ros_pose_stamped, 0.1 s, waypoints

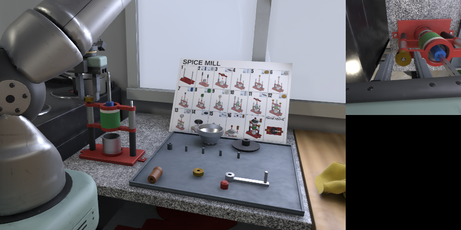R 491 148 188, 0 0 -100, 6 -100 0, 38. Camera -289 -352 414, 91 27 -30, 29 -96 1
pose: {position: {x: 0.4909, y: 0.1476, z: 0.1877}, orientation: {x: -1.000, y: -0.029, z: 0.000, w: 0.002}}
gripper: {position: 0.0383}

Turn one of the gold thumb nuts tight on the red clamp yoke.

pose: {position: {x: 0.4903, y: 0.1480, z: 0.1877}, orientation: {x: -1.000, y: -0.021, z: -0.001, w: 0.003}}
gripper: {position: 0.0003}
